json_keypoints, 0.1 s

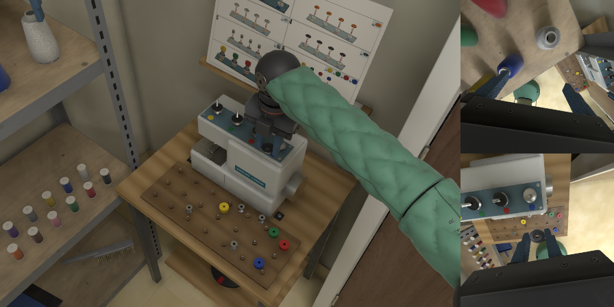R 772 -515 998, 0 0 -100, -59 -81 0, 29. L 902 -9 1260, 0 0 -100, 0 -100 0, 110. Camera 178 -373 1715, 63 -6 -78, -7 -100 2
{"right": {"points": [772.4, -514.5, 1117.6, 786.7, -494.8, 997.5, 757.8, -534.7, 997.7]}, "left": {"points": [901.8, -9.6, 1380.0, 901.7, -74.4, 1259.9, 901.7, 55.6, 1260.1]}}

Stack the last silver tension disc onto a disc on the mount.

{"right": {"points": [808.8, -539.1, 1117.4, 823.8, -521.7, 997.3, 793.3, -556.9, 997.5]}, "left": {"points": [901.5, -9.3, 1380.0, 901.6, -74.2, 1260.0, 901.6, 55.8, 1260.1]}}
